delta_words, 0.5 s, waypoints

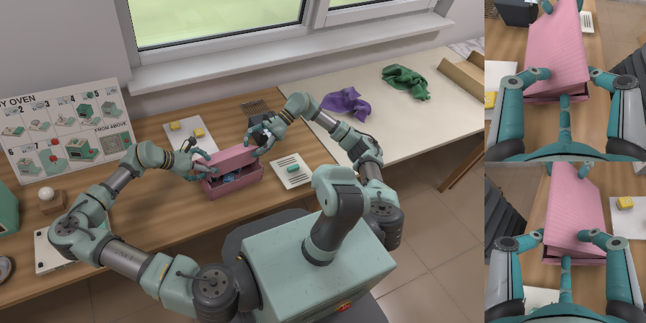R 91 850 755, -67 58 -46, -17 48 86, 51, tips 0 -38 146, 27 14 145, -27 17 145. L -67 852 668, 75 58 31, 62 -49 -61, 56, tips 0 40 146, 30 -17 146, -28 -17 146. Base. Camera 975, 5 77 64, 100 -6 0

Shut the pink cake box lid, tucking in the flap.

R right 5 down 13 near 7 tipaway 15 cw 1 tipright 8 open 9t500498500i503504501m495502501 L down 11 near 9 tipaway 2 ccw 1 tipleft 17 open 3t500501500i502499500m498500500 B500500500
